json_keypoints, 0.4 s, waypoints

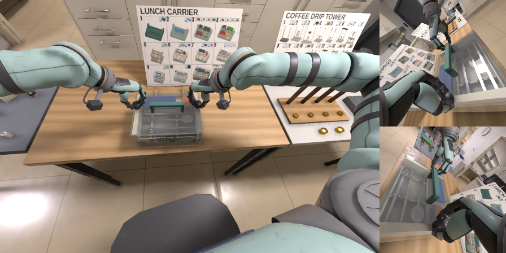R 472 -160 123, -1 0 -100, 76 64 -1, 18, tips 12 23 104, 19 52 105, 4 54 106. L 516 41 124, 0 1 -100, -36 93 2, 18, tips 14 -23 104, 19 -54 105, 3 -54 105. Base. Camera 182 -23 506, 47 -19 -86, -28 -96 6
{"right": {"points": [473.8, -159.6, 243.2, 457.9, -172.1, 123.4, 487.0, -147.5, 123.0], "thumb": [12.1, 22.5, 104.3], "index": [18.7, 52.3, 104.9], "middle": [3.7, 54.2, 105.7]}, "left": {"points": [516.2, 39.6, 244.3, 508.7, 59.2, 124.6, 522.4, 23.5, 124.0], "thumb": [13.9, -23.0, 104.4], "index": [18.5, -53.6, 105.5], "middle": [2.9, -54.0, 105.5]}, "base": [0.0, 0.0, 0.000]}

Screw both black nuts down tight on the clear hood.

{"right": {"points": [474.4, -159.4, 243.4, 462.4, -158.1, 123.4, 485.5, -161.8, 123.4], "thumb": [14.2, 38.3, 99.6], "index": [17.6, 42.3, 101.2], "middle": [4.0, 45.3, 102.3]}, "left": {"points": [517.0, 42.8, 244.9, 521.7, 53.1, 124.9, 510.9, 32.3, 124.9], "thumb": [13.4, -38.6, 99.5], "index": [17.1, -42.1, 101.3], "middle": [3.4, -47.6, 103.2]}, "base": [-0.1, -0.1, 0.000]}
